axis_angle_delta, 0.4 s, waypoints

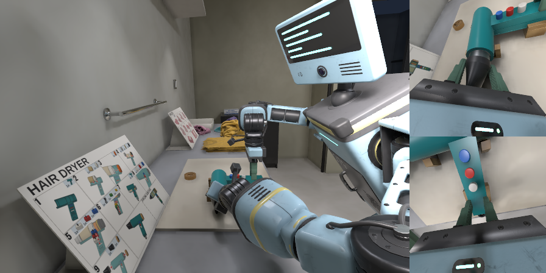R 427 -21 79, 0 0 -100, 13 -99 0, 26. L 543 128 58, 37 -79 -49, -85 -7 -52, 52. Base. Camera 441 748 424, 21 -95 -23, -98 -21 -5

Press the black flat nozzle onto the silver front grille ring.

right position: 0.0 -0.1 -0.7; rotation: -0.08 0.96 0.26 0.3
left position: 0.0 -0.4 -0.4; rotation: -0.27 -0.32 -0.91 0.3; gripper: 4.3
base: 0.0 0.0 0.0
